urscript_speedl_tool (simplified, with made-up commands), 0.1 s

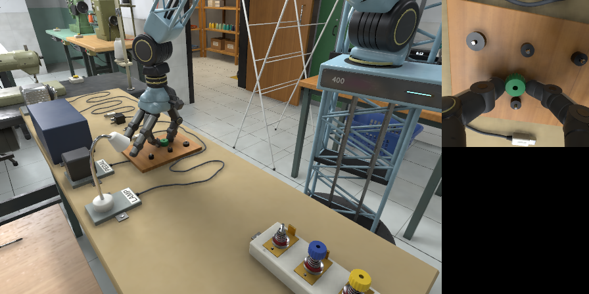R -185 401 772, 0 100 0, -68 0 -73, 24, tips 0 -25 176, 30 124 158, 0 22 178, -30 124 157. Camera 438, 0 49 87, 100 0 0

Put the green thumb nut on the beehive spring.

speedl(in_tool([0.000, 0.000, 0.000, 0.00, 0.00, 0.00]), a=5)
rq_move(243)
set_thumb([0.000, 0.030, -0.012])
set_index([0.000, -0.030, 0.025])
set_middle([0.000, -0.037, -0.015])
set_ring([0.000, -0.014, 0.008])
